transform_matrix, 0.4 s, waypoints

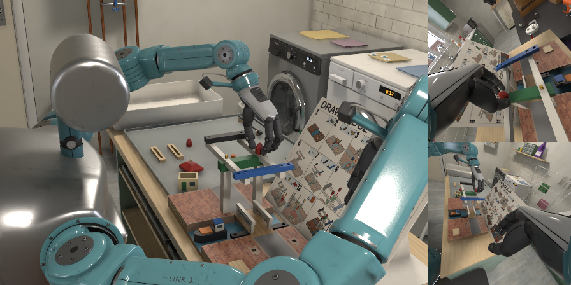R 507 -275 292, -27 27 -93, 71 71 0, 32, tips 15 23 124, 21 70 125, 4 70 125. L 556 143 186, 0 0 -100, -43 90 0, 22, tips 15 -28 124, 22 -66 125, 4 -65 125. Base. Camera 45 -857 673, 34 85 -39, 93 -37 1
right matrix: -0.656 0.706 -0.266 0.507 0.653 0.708 0.269 -0.275 0.378 0.003 -0.926 0.292; gripper: 0.032; thumb: 0.015 0.023 0.124; index: 0.021 0.070 0.125; middle: 0.004 0.070 0.125
left matrix: -0.900 -0.435 -0.002 0.556 -0.435 0.900 0.004 0.143 0.000 0.004 -1.000 0.186; gripper: 0.022; thumb: 0.015 -0.028 0.124; index: 0.022 -0.066 0.125; middle: 0.004 -0.065 0.125
base: 0.000 0.000 0.000

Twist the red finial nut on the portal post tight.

right matrix: -0.656 0.706 -0.266 0.507 0.653 0.708 0.268 -0.275 0.377 0.003 -0.926 0.292; thumb: 0.015 0.024 0.124
left matrix: -0.384 -0.923 -0.006 0.556 -0.923 0.384 0.006 0.142 -0.003 0.008 -1.000 0.187; thumb: 0.015 -0.029 0.124; index: 0.022 -0.065 0.125; middle: 0.004 -0.066 0.125
